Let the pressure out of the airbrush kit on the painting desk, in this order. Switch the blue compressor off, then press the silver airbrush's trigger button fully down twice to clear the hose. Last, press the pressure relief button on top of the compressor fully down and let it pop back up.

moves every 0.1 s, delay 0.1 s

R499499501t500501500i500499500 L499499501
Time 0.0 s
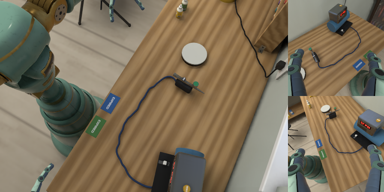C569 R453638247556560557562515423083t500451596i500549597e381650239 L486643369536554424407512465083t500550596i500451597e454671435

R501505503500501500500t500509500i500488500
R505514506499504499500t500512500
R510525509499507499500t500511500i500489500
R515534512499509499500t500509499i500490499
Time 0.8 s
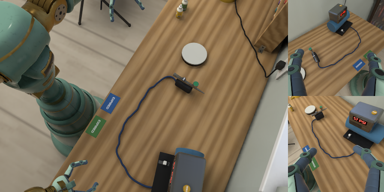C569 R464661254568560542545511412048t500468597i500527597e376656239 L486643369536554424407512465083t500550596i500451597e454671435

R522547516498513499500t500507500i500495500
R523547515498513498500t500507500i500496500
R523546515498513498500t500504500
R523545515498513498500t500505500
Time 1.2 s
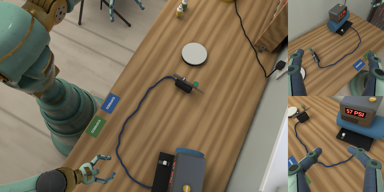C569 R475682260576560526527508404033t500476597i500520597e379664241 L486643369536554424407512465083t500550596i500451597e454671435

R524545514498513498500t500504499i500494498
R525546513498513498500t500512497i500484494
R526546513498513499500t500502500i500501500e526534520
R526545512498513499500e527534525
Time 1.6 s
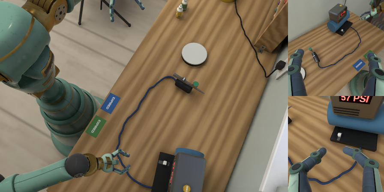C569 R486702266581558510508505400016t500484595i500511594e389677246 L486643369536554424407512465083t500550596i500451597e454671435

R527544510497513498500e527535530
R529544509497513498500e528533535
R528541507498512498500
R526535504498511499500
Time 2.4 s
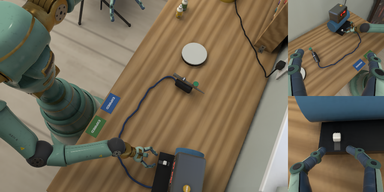C569 R509733271581555481477500403027t500481596i500519597e411698272 L486643369536554424407512465083t500550596i500451597e454671435

R504503498500502500500
R501500499
hold
hold
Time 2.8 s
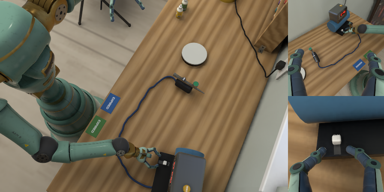C569 R511735270581555478474500403027t500481596i500519597e415698276 L486643369536554424407512465083t500550596i500451597e454671435

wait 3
R497499499
hold
R498498500
hold
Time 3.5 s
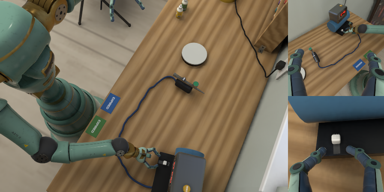C569 R511735270581555478474500403027t500481596i500519597e414698275 L486643369536554424407512465083t500550596i500451597e454671435

hold
R505503498
R510506496
R512507496
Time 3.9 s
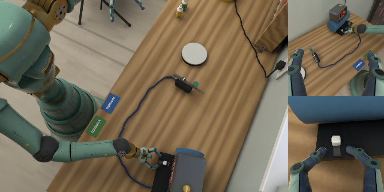C569 R513736270581555479474500403027t500481596i500519597e416698276 L486643369536554424407512465083t500550596i500451597e454671435

R511506497t500505500i500495500
R507504498
R504502498t500505500i500495500
Rt500505500i500495500
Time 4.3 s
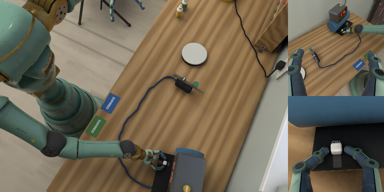C569 R517739269581555479474500403020t500485596i500515597e422695280 L486643369536554424407512465083t500550596i500451597e454671435

Rt500503500
R499499500t500506498i500491497
Rt500513494i500482491
R497499500t500519489i500474483
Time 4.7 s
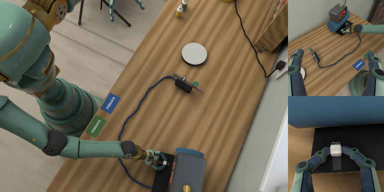C569 R518739268581555479474500403012t500488596i500511596e423694280 L486643369536554424407512465083t500550596i500451597e454671435

R495499501t500519489i500474483
R493499501t500519490i500474484
R491499501
R490499501
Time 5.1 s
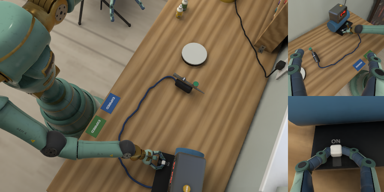C569 R516739269581555479474500403010t500490595i500511596e422695280 L486643369536554424407512465083t500550596i500451597e454671435

R491499501
R494499501
R496499501t500515493i500479489
Rt500505498i500492497
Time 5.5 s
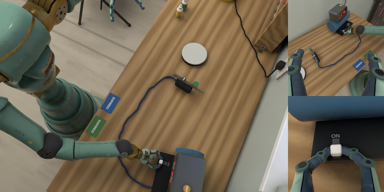C569 R514739269581555479474500403010t500490596i500511596e418697279 L486643369536554424407512465083t500550596i500451597e454671435

R497499500t500499500i500501500
Rt500497500i500503500
R498499500t500495500i500505500
Rt500494500i500506500
hold
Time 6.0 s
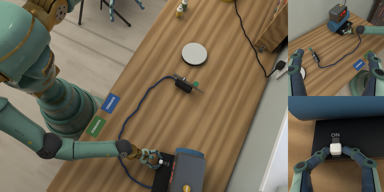C569 R514739269581555478474500403017t500486596i500514596e418698278 L486643369536554424407512465083t500550596i500451597e454671435

hold
hold
hold
hold
R492493501500501499500e493501493 L503507498500498500500t500491500i500512500
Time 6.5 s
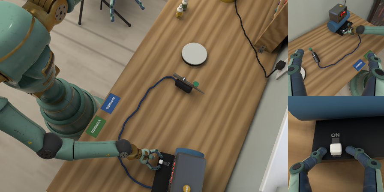C569 R514739269581555478474500403026t500481596i500519596e418698278 L486643369536554424407512465083t500550596i500451597e454671435

R485486502 L509516496500496501500t500488500
R480477501500502499500 L515524495500494501500t500489500i500511500
R479468499500502499500t500505500i500496500 L519531494499492501500t500491499i500510499
R483460495500503499500 L523536493499490501500t500493500i500511500
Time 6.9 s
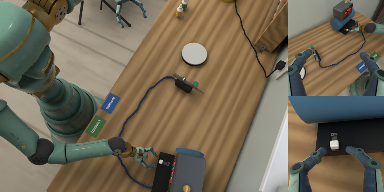C569 R507732270581554477472500404026t500481596i500519596e412699274 L491652368540554426410511458064t500538597i500463597e452674435

R488456491499503499500i500496500e492491482 L525538492500490502500t500494500i500511500
R492454489499503499500t500504500i500496500e498487482 L525539492500490502500t500495500i500512500
R496454487500503499500t500501500i500499500e502485484 L525540492499490502500t500494500i500512500
R499454485500503499500t500506498i500491497e506484486 L525540492499490502500t500493500i500511500
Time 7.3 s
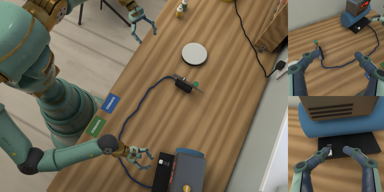C569 R503712266580553472468500405016t500487596i500514596e407696266 L503669364549555433417507445044t500531597i500475597e449680433

R501455485500503499500t500501500i500498500e509483488 L525539492500489501500t500493500i500505500
R502460486500503499500t500507498i500490497 L524539492500489501500t500493500i500504500
R503465487500503499500t500498501i500502501 L524540493499490502500t500496499i500507498
R503471489t500506498i500491497 L524540493499490502500t500484495i500525489
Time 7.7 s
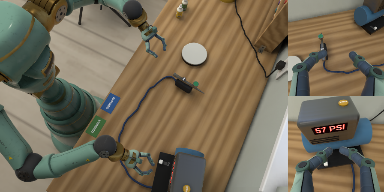C569 R504694260580552469463500407006t500492595i500508595e409689261 L515687361558556441426505433028t500522597i500483597e449685430

R503478492500501499500t500496501i500504502 L524540492500490502500t500490500i500505500
R501485494 L523540492500490502500t500492498i500509497
R500490496500501500500 L522539492499490501500t500485494i500517490
R499494498t500498501 L519536493499491501500t500499500i500500501
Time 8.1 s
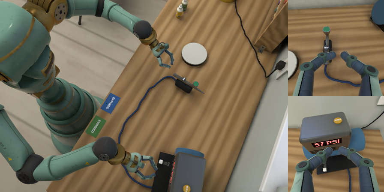C569 R505686256579551467462500408009t500489596i500509596e412685259 L526706357564558450437502422004t500511595i500496594e451693421

L516532494500492502500t500492497i500509495e502518473
R499499500 L512526495500493501500t500504503i500488505
L508520496500495501500
L505514498500497501500
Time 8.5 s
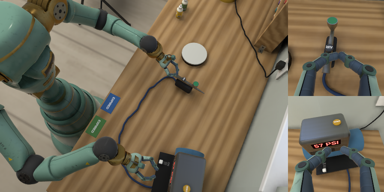C569 R506685256579551467461500408012t500488596i500511597e413685259 L533719355569558457446500416000t500509595i500497594e452701410

L503509499500497500500
L500504499
hold
L499499500
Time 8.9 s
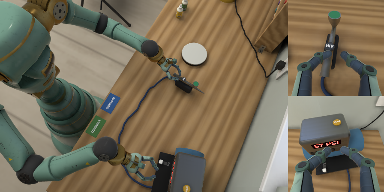C569 R506685256579551467461500408012t500488596i500511597e413685259 L534723354570559459449500414011t500512596i500489596e452703407

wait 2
L503499498
L507500495
L508502494
L508503495
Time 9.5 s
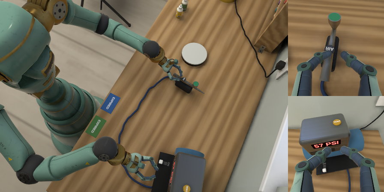C569 R506685256579551467461500408012t500488596i500511597e413685259 L536723353570559459449500414011t500512596i500489597e453702405

L505505497
L501507498
L500508499
L499507500
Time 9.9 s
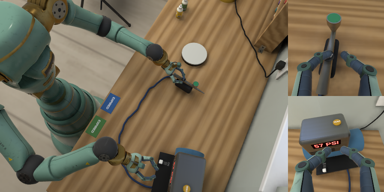C569 R506685256579551467461500408012t500488596i500511597e413685259 L539726352570559459449500414011t500512596i500489597e455703403

L499505500
Li500499501
hold
Li500498502
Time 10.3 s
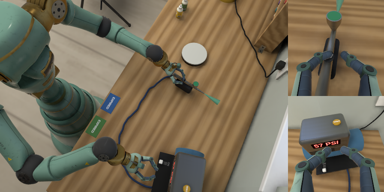C569 R505685256579551467461500408012t500488596i500511597e413684259 L539727351570558459449501414011t500512596i500490596e455703402

L498503500
L498497500
L498492500i500498502
L499491501
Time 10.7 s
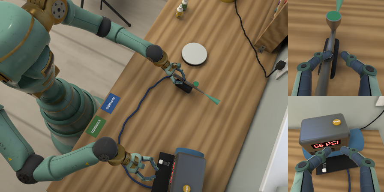C569 R506685256579551467461500408012t500488596i500511597e413685259 L539726351570559459449501414011t500512596i500489597e455703403

hold
L499501500i500501499
L499506500
L499507500
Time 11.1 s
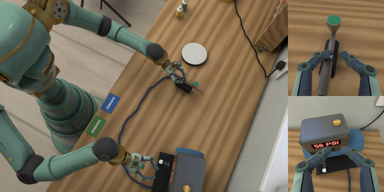C569 R506685256579551467461500408012t500488596i500511597e413685259 L539725352570559459449500414013t500512596i500488598e455702403

L498506500
L498504500
L498504500
hold
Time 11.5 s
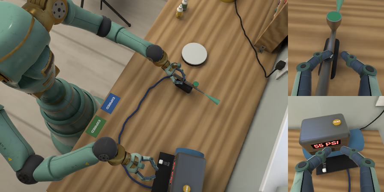C569 R505685256579551467461500408012t500488596i500511597e413684259 L539726351570558459449501414012t500512596i500488596e455703403

hold
R516502495 L498497500
R533506490e524488510 L497487501
R538509489 L495472503i500501501
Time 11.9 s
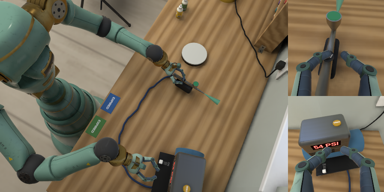C569 R508686255579551467461500408012t500488596i500511597e415684260 L539726351570559459449501414012t500512596i500488596e455702403

R534510489 L489460506t500507500i500494500
R525509491 L479457511t500518500i500482500e496494517
R515507494 L473460515t500529500i500470500
R506503497 L474469514t500530501i500467500
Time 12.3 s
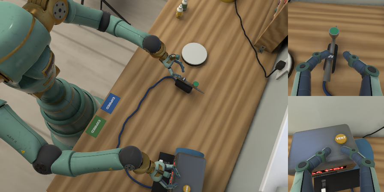C569 R524690250579552467461500408012t500488596i500511597e427678266 L534711354570559459449500414023t500518597i500484597e454700409

L478478512t500520500
L483486509t500512499
L488491505
L494495502
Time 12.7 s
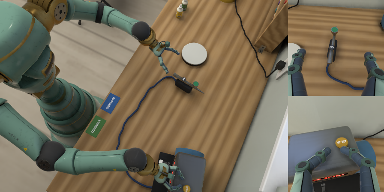C569 R526691249579551467461500408012t500488596i500511597e429677268 L525701360570559459449500414083t500547597i500452597e450697417

hold
hold
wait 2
L498498500
hold
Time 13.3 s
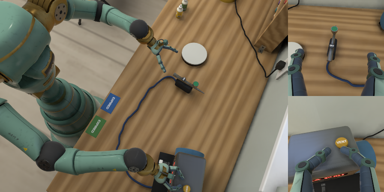C569 R526691249579551467461500408012t500488596i500511597e429677268 L524700360570559459449500414083t500550597i500451597e450697418

hold
L498499500
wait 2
R504500498
R510501496
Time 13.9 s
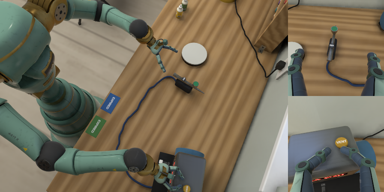C569 R526691249579551467461500408012t500488596i500511597e429677268 L524700361570559459449500414083t500550597i500451597e450697418

R511502496
R508503497
R504505498
R501507499
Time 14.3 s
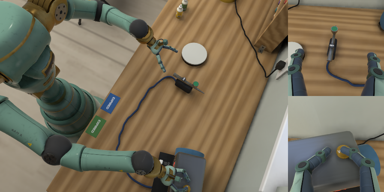C569 R531693248579551467461500408012t500488596i500511597e433673271 L524700361570559459449500414083t500550597i500451597e450697418

R499507499
R498507500
R498505500
hold
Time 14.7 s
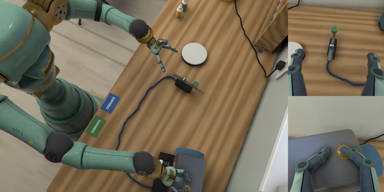C569 R531695247580551467461500408012t500488596i500511596e435673273 L523700361570559459449500414083t500550597i500451597e450697418

Ri500501501
hold
hold
hold
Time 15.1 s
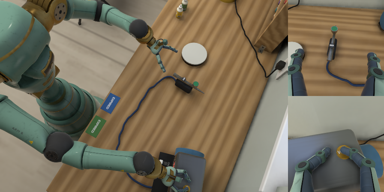C569 R532695247580551467461500408012t500488596i500511596e435673273 L524700361570559459449500414083t500550597i500451597e450697418

hold
hold
Ri500502502
hold
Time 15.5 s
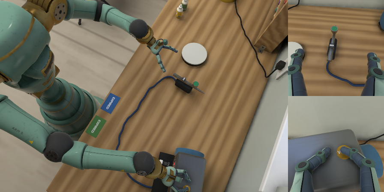C569 R532695247580551467461500408012t500488596i500511596e435673273 L524700361570559459449500414083t500550597i500451597e450697418

hold
hold
hold
hold
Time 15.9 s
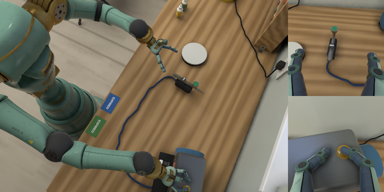C569 R531695247580551467461500408012t500488596i500511596e435673273 L524700361570559459449500414083t500550597i500451597e450697418

hold
hold
Ri500503502
hold
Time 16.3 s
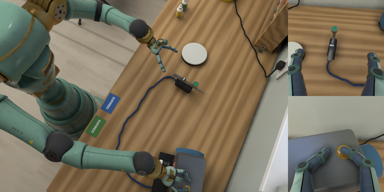C569 R531695247580551467461500408012t500488596i500511596e435673273 L524700361570559459449500414083t500550597i500451597e450697418

hold
hold
hold
hold
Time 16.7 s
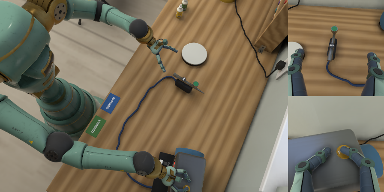C569 R531695247580551467461500408012t500488596i500511597e435673273 L524700361570559459449500414083t500550597i500451597e450697418

hold
hold
hold
hold
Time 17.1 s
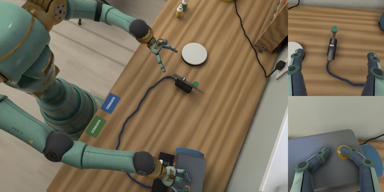C569 R531695247580551467461500408012t500488596i500511597e435673273 L524700361570559459449500414083t500550597i500451597e450697418

Ri500504502
hold
hold
hold
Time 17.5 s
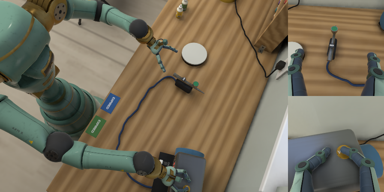C569 R531695247580551467461500408012t500488596i500511597e435673273 L524700361570559459449500414083t500550597i500451597e450697418

hold
hold
hold
hold
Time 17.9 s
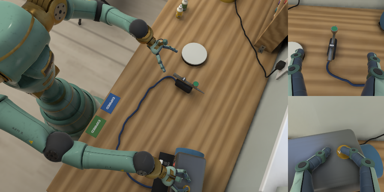C569 R531695247580551467461500408012t500488596i500511597e435673273 L524700361570559459449500414083t500550597i500451597e450697418

hold
hold
hold
Ri500505502
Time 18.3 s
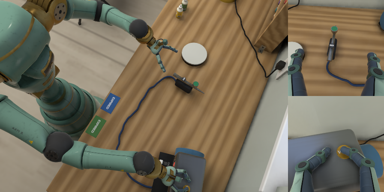C569 R531695247580551467461500408012t500488596i500511597e435673273 L524700361570559459449500414083t500550597i500451597e450697418

R498503500
R498497500
R496489500t500494500i500511502
R486477503t500482500i500525500
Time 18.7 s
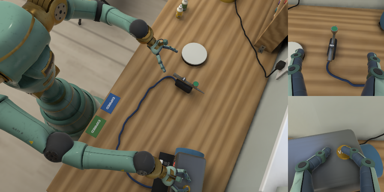C569 R532694247579551467461500408014t500488596i500513598e435672273 L524700361570559459449500414083t500550597i500451597e450697418

R472470508t500471500i500531497e476511475
R460474512t500468500i500530498e469514473
R454482515i500519498e467516477
R459489514e471514483
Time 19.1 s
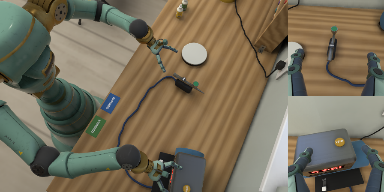C569 R519684251579551467461500408077t500457598i500545597e425677264 L524700360570559459449500414083t500550597i500451597e450697418

R467494511
R477496507
R485497504
R492498503
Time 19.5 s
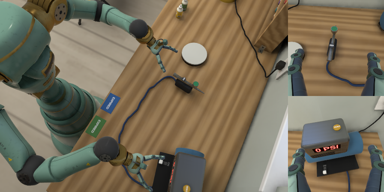C569 R506681256579551467461500408083t500450597i500549597e415682258 L524700360570559459449500414083t500550597i500451597e450697418

hold
hold
hold
hold
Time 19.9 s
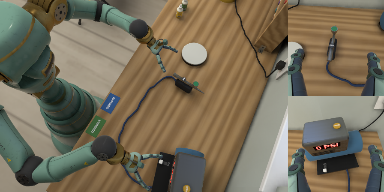C569 R505681256579551467461500408083t500450597i500549597e413682258 L524700360570559459449500414083t500550597i500451597e450697418

hold
hold
hold
hold
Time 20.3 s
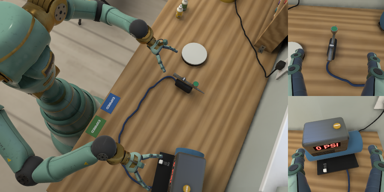C569 R505681256579551467461500408083t500450597i500549597e413682258 L524700360570559459449500414083t500550597i500451597e450697418

hold
hold
hold
hold
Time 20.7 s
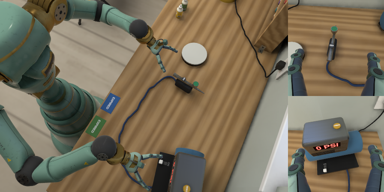C569 R505681256579551467461500408083t500450597i500549597e414682258 L524700360570559459449500414083t500550597i500451597e450697418

done
